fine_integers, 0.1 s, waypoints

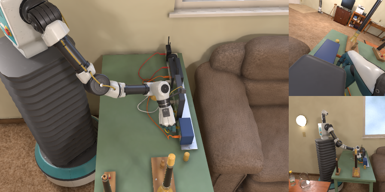R 298 -658 799, 19 -22 -96, -68 -73 3, 0, tips 16 37 106, 18 57 109, 7 45 63, -10 43 56, -22 42 51. Base. Camera -335 -1082 1922, 46 46 -76, 72 -69 1
29834,-65833,79918,27729,-10802,3999,0,1620,3734,10601,1839,5704,10862,654,4463,6272,-968,4278,5578,-2212,4178,5051,0,0,0

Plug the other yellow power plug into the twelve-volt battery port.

30004,-65817,80002,27783,-10793,4007,147,1620,3434,10601,1839,6004,10862,652,4465,6264,-978,4290,5570,-2140,4188,5093,-12,20,-8
